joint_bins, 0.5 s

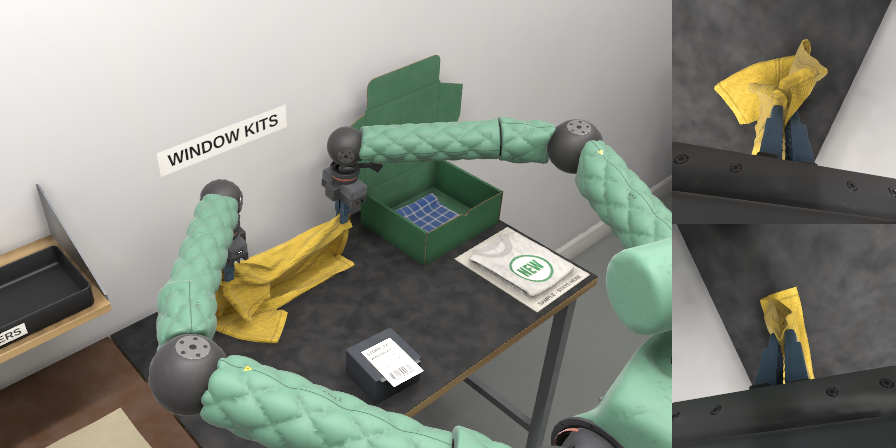R joints 101 26 -100 76 96 -83 -41, 950 -90 158, 9 0 -100, -100 -2 -9, 4. L joints 104 37 -105 80 98 -81 -48, 947 241 158, 9 0 -100, 100 2 9, 5. Torso joints 557. Base. Camera -201 833 1223, 63 -50 -59, -63 -78 -2

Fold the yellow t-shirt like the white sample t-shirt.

129 132 127 138 116 139 135 0 129 134 127 142 110 145 139 0 128 128 128 128
